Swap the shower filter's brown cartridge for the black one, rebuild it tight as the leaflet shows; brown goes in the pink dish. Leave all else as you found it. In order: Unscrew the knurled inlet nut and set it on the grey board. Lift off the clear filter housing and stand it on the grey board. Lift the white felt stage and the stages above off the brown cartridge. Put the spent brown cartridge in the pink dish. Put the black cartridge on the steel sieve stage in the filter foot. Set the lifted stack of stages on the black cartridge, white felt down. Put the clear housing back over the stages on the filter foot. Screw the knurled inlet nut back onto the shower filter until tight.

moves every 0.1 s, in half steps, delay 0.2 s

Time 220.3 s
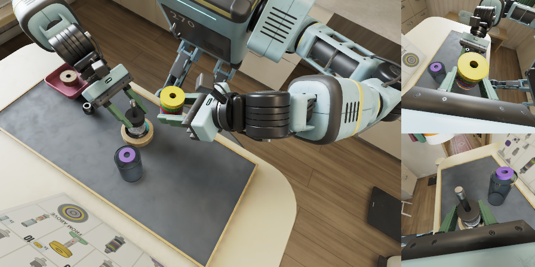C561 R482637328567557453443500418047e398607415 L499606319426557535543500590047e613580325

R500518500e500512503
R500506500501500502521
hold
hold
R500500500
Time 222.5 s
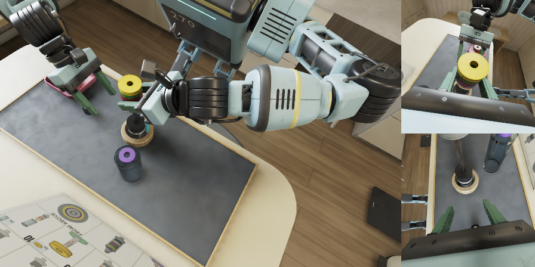C561 R458637341551581471459494409068e393599424 L477614330426557535543500590047e594575319

R493502504503494510482 L500522500
R484504506507488520500e508470485 L500548500
R478502508509486526500e511468480 L500566500
R475502508512484529500e515468477 L502570499
R474502509512484529500e516472476 L500564500
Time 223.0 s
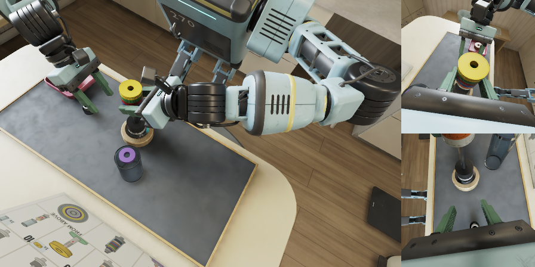C561 R456638341545586476464493407050e394595422 L477620330426557535543500590047e593579318

R472500508510484531500 L500552500
R472502511510484531500 L500542500
R474500509510484531500 L500526500
R472500511512484529500
R472500508512484529500 L500502500
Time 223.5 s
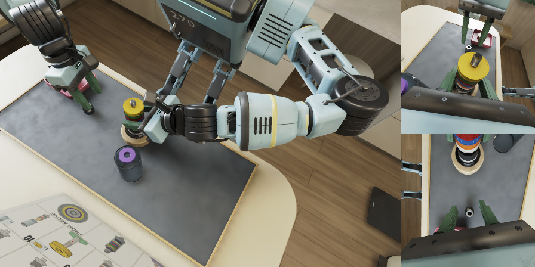C561 R449638344522597490481495402050e398588416 L477635330426557535543500590047e592585316

R477500507508488525500
R483500504506490519500 L500500500500500500523
R490500503505494512500
hold
hold
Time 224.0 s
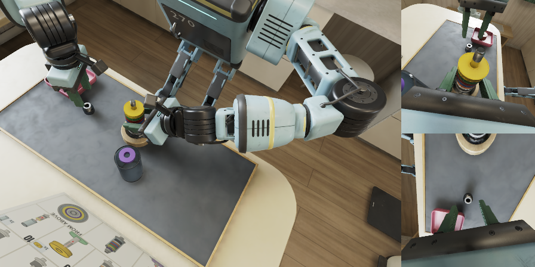C561 R443638346501600499494500400050e402584412 L477636330426557535543500590063e592585316

hold
hold
R500500500500476500500 L525494489
R500500500500452500500 L549488474500500500512
R501500502500440500500 L564482455500496500500e566512515
R502500499500444500500 L564482442500490500500e565512518
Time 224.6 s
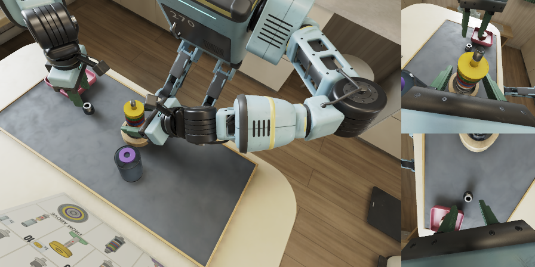C561 R443638346500600500505500400050e402584412 L480635328426558535543500590070e597586317

R500500500500466500500 L545484427500478500500
R500498500500488500500 L521486416500470500500
L506490415500466500500
L505490420500468500500
L506492437500476500500
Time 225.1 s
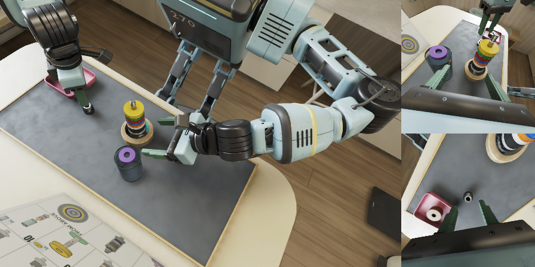C561 R443638346500600500537500407050e401585412 L492631310421557522526500597082e608586321

L505494456500482500500
L500498479
L499498493
hold
hold
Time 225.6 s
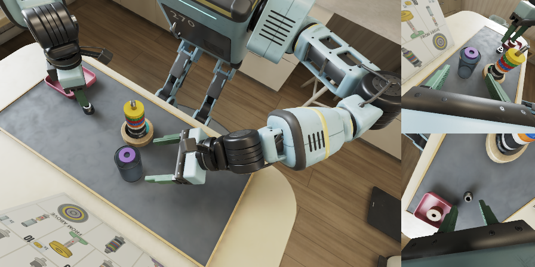C561 R443638346500600500537500407050e401585412 L493629298418557508510500600082e608584321

R499526498 L481522503
R499552498 L460542505
R499568498e497530497 L440546507
R499566498e499528496 L433534508
R500552500e497524500 L443518507
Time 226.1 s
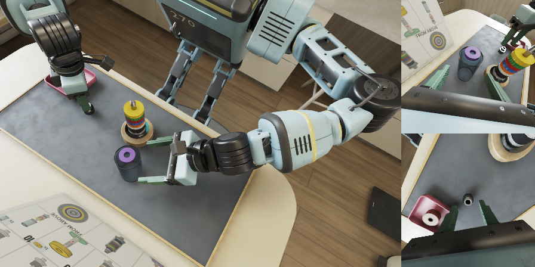C561 R443647346500600500537500407050e401589411 L485636299418557508510500600082e601585319

R501536502e500516497 L459506504
R500518500 L479498503
hold
hold
R500498500500500500466 L500500500500500500463
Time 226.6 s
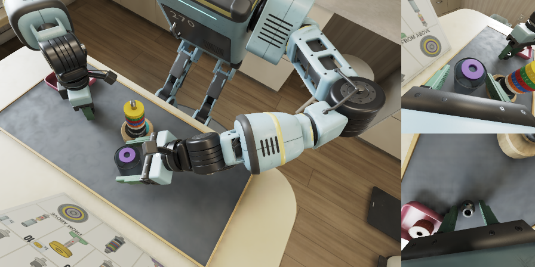C561 R443656346500600500537500407050e401593411 L476638300418557508510500600082e591585316

hold
R500500500
hold
hold
hold
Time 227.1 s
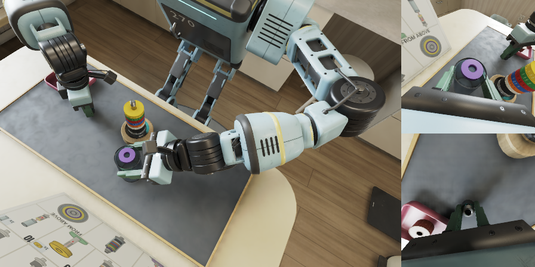C561 R443656346500600500537500407027e401593411 L476638300418557508510500600057e591585316

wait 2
R500478500500498500500 L502486499
R501456502500496500500 L502466499
R501438502500490500500 L500438500
R501432502500480500500 L500418503
R502432499500472500500 L500406503
R502440499502468499500 L501402502
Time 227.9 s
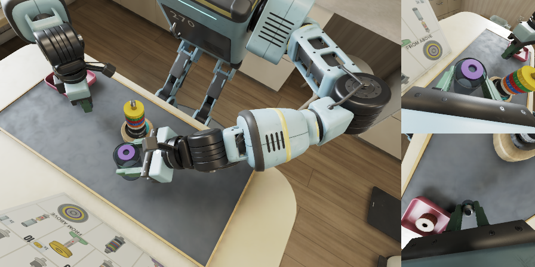C561 R443646346500600500542500409027e401588412 L476629300418557508510500600057e593579318

R502446499501466502500 L500400500
R502448499501464502500 L500402506500502500500e500466513
R503450497500464500500 L498406523500508500500e500470513
R503450500500464500500e507474499 L500416543500514500500e499474511
R503448500500466500500e508472501 L500438568500522500500e501482507
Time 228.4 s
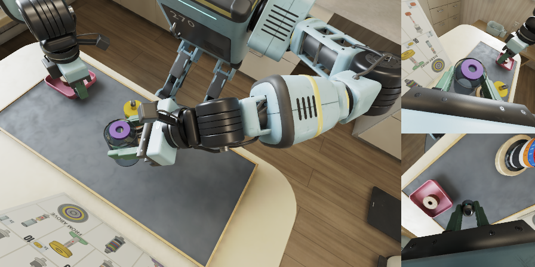C561 R443630345500600500568500427027e403582411 L476603301419557509511500599057e593568322

R503448500500466500500 L502464591500530500500
R502450499500466500500 L502486601500534500500
R502452499501466502500 L503502595500532500500
R502454499501468502500 L502526570500524500500
R502462499500472500500 L503546540500514500500
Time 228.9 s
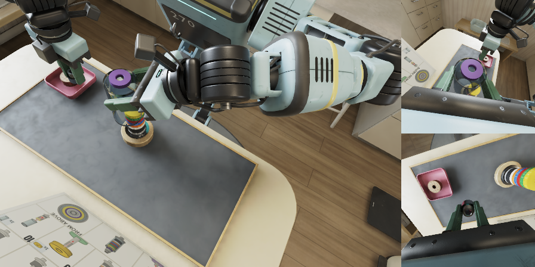C561 R444617345500600500588500452027e405576411 L476591322423558528534500594057e593566323

R502472499500480500500e507480502 L502550517501506502500
R502480499500486500500e507480502 L501542504
R501488502e504486502 L500526500
hold
hold
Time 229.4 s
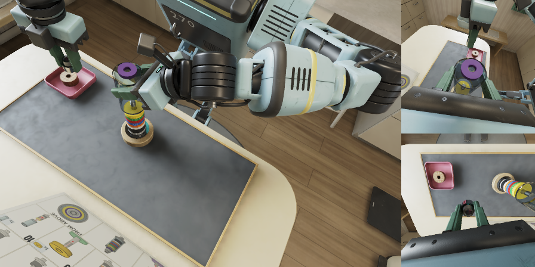C561 R444609345500600500596500471027e407572411 L476602330426557535543500590057e593571321

hold
L502502499
L502508499
L500522500
L500538500
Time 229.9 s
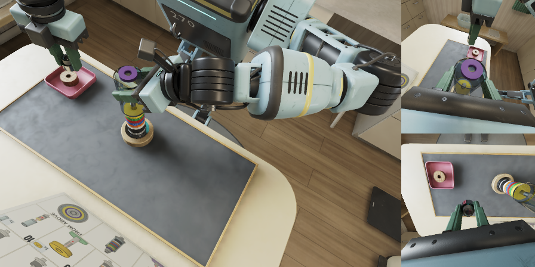C561 R444609345500600500596500471027e407571411 L476603330426557535543500590057e593571321

L500560500
L500574500
L500572500
L500562500e497536490
L501548502e499526493
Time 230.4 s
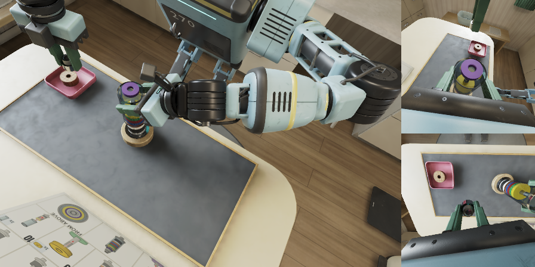C561 R444609345500600500596500471027e407572411 L476619330426557535543500590057e593577319

L501536502e499516496
L502528499e497512497
L500526500e497514497
L500514500
L500506500500500500525
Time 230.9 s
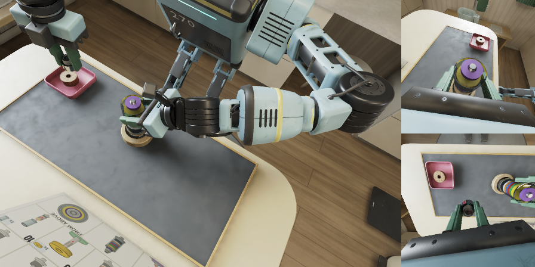C561 R444609345500600500596500471027e407572411 L476629330426557535543500590057e592582317

hold
L500500500
hold
hold
hold
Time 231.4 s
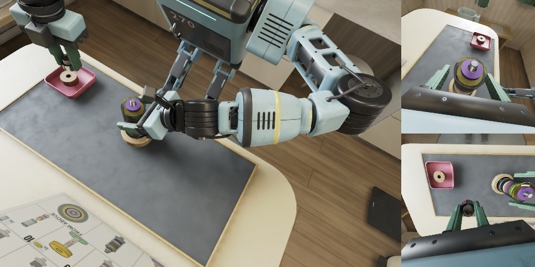C561 R444609345500600500596500471027e407572411 L476629330426557535543500590082e592583317

R524500488 L526496488
R549500477 L554490474
R572500467 L578480462
R582498461 L585472458
R587500460e564490448 L585462458
R585500461e567486453 L578456462
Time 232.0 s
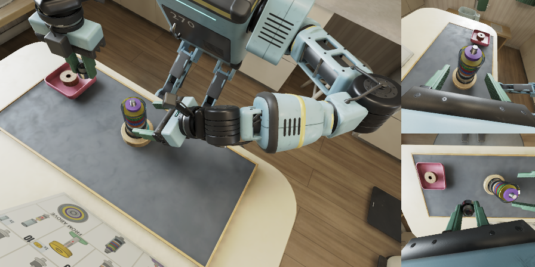C561 R458609339500600500596500471027e416571402 L491626323426557535542500591082e606585321

R584500462 L563462469
R578504465 L546472479
R556516473 L522484489
R529524485
R509518495
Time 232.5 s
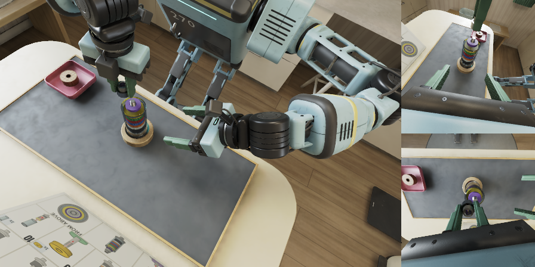C561 R478610330500600500596500471027e433570391 L506617316426557535542500591082e618585326

hold
hold
hold
R501504502
R503510503
R504518502
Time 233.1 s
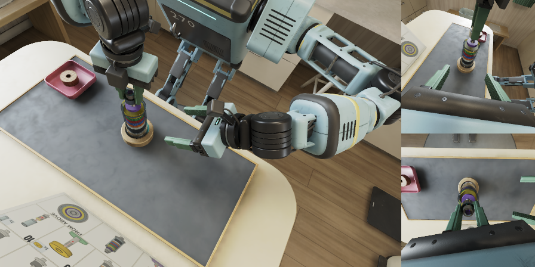C561 R480613329500600500596500471027e433571390 L506617316426557535543500590082e618585326

R503522500
R500516500
hold
hold
L502500499
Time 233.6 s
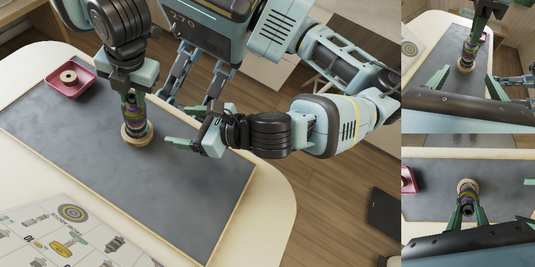C561 R480616329500600499596500471027e432573390 L506617316426557535543500590082e618585326

R500504500501506502500
R500504500500542500500
R500504500500584500500
R500504500500604500500e504484505
R501504502500608500500
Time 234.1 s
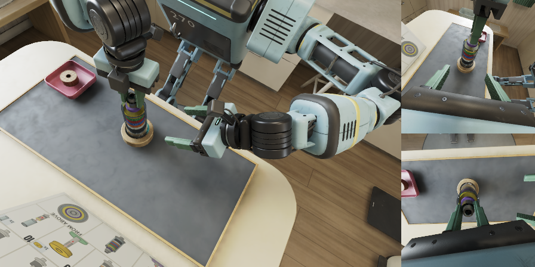C561 R480616329500600499587500452027e432572390 L506617316426557535543500590082e618585326

R501504502500608500500
R502504499500608497500
R502504499500608497500e505480506
R503504500499608498500
R503504500499608498500
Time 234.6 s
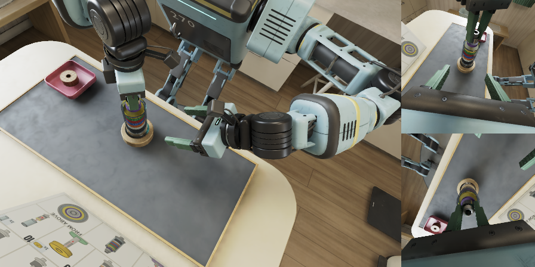C561 R480616329500600500508500400027e434567391 L506617316426557535543500590082e618585326

R502504499499608498500
R502504499499608498500
R503504500499608498500e509478508
R503504500497606500500
R503504500497606500500 L500500500
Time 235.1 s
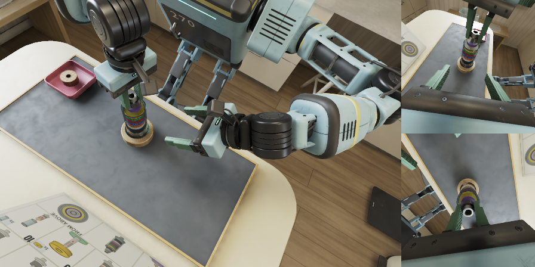C561 R480616329500600501420500439027e436562393 L506617316426557535543500590082e618585326

R502504499499608498500
R502504499499608498500
R502504499500608500500e516474510
R502504499498608501500
R503504500498608501500
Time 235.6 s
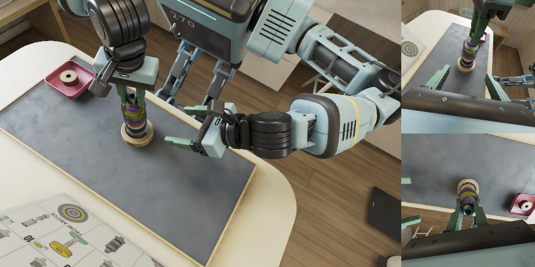C561 R480616329500600500406500533027e439557395 L506617316426557535543500590082e618585326

R502504499498606501500
R502504499500606500500
R500504500500606500500
R501504502498606501500
R501504502498602501500e514486507
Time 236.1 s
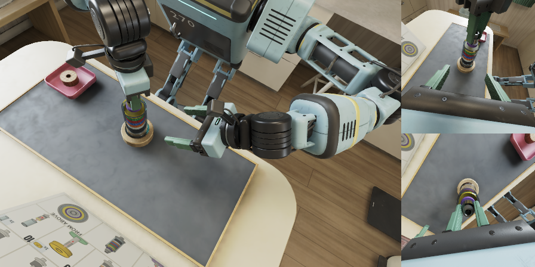C561 R480616329500600500476500597027e444551397 L506617316426557535543500590082e618585326

R500504500500572500500e500502500
R500504500500540500512e490510495
R500504500500518500500
hold
hold
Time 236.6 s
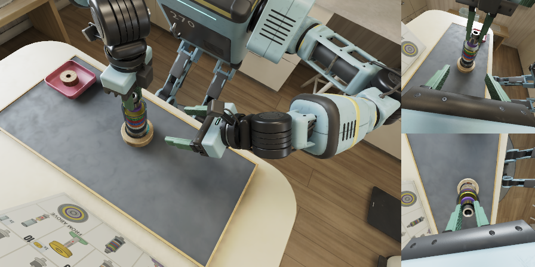C561 R480617329500600500540500592039e444550397 L506617316426557535543500590082e618585326

R500500500500494500500
R500500500500460500500e478524490
R500500500500420500500
R497500500501398502500
R499500498501394502500
